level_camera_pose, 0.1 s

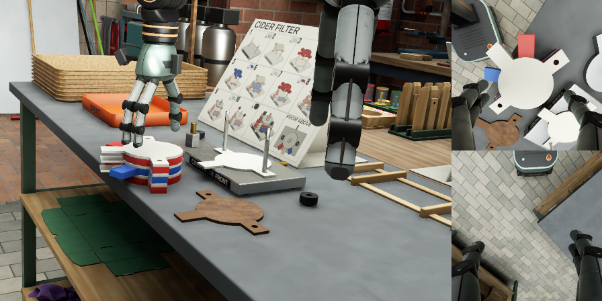R 88 87 399, 0 100 0, 15 0 99, 126, tips 0 -75 146, 12 74 147, -12 74 147. L -102 232 939, 0 100 0, 45 0 89, 115, tips 0 66 146, 12 -66 147, -12 -66 147. Base. Camera 317, 2 27 96, 100 -9 0
R522522350500600500515500599126t500500500i500500500m500500500 L475558485500600500545500589115t500500500i500500500m500500500 B500500500

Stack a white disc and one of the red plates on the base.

L474558485500600500545500589116
